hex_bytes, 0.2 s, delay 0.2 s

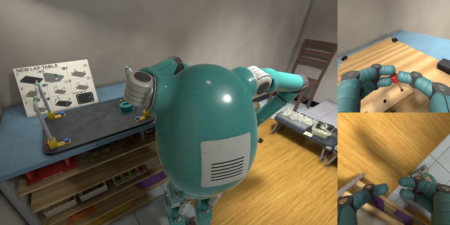R 490 863 862, 1 100 -1, -30 -1 -95, 18, tips 0 -18 130, 12 17 131, -12 17 131. L 191 540 1141, -27 28 92, 92 36 16, 4, tips 0 14 130, 12 -5 129, -12 -10 131. Base. Camera 1466, -1 54 84, 100 1 0

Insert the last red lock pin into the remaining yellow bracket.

800800800800800800DBD8008008008008008008008008008047FF7FD800800800FD0800800800800800800800800800800800800
